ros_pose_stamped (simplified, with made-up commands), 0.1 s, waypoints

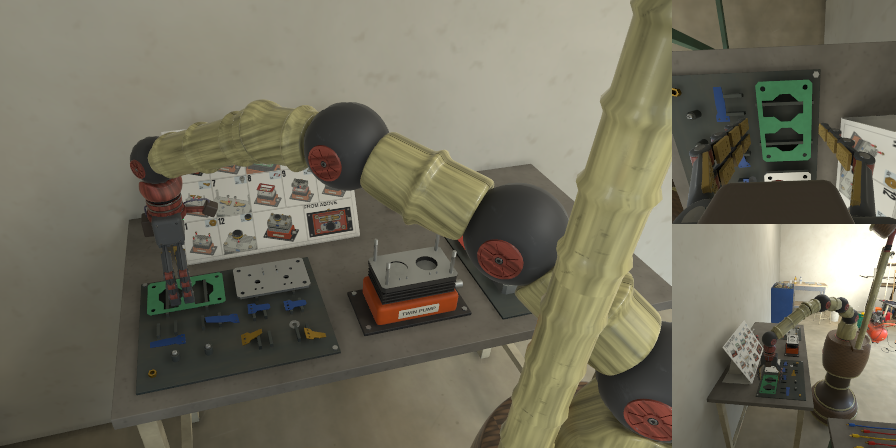R 570 605 858, 0 1 -100, 99 11 0, 108. Base. Camera -275 417 1582, 80 -12 -59, -15 -99 0
pose: {position: {x: 0.5700, y: 0.6048, z: 0.8578}, orientation: {x: -0.668, y: -0.745, z: -0.003, w: 0.000}}
gripper: {position: 0.1079}
base: {forward: 0.0000, left: 0.0000, turn_left: 0.000}

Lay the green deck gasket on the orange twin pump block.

pose: {position: {x: 0.5720, y: 0.6029, z: 0.8515}, orientation: {x: -0.668, y: -0.745, z: -0.003, w: 0.000}}
base: {forward: 0.0001, left: -0.0001, turn_left: 0.000}
